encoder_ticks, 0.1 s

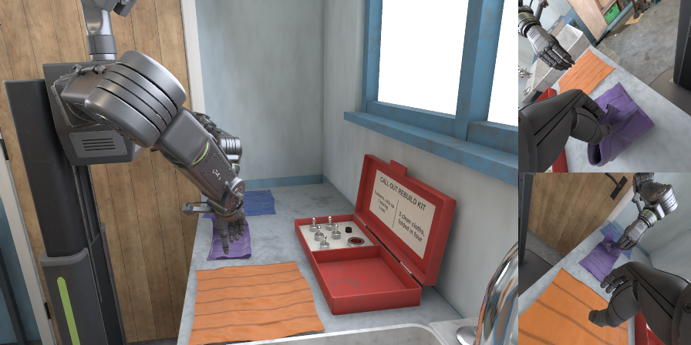R joints 102 61 -146 127 91 -17 -37, 322 -173 117, 0 0 -100, 8 100 0, 40, tips 13 13 105, 18 66 105, 3 65 106, -10 66 102, -23 67 92. L joints 44 46 -78 124 60 -65 -19, 325 76 97, 1 20 -98, 3 98 20, 0, tips 12 -36 102, 14 -48 105, 2 -46 104, -11 -42 102, -23 -44 92. Torso joints 816. Base. Camera 348 -926 514, 8 96 -28, 99 -9 -5
3207,2746,390,3495,3086,1855,1626,40,13,13,105,18,66,105,3,65,106,-10,66,102,-23,67,92,2550,2569,1165,3454,2732,1312,1831,0,12,-36,102,14,-48,105,2,-46,104,-11,-42,102,-23,-44,92,816,0,0,2048

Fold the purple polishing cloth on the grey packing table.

3207,2746,390,3495,3086,1856,1625,40,13,13,105,18,66,105,3,65,106,-10,66,102,-23,68,92,2562,2488,1141,3423,2682,1244,1889,0,17,-63,86,17,-30,97,4,-39,100,-11,-42,102,-23,-44,92,816,0,0,2048
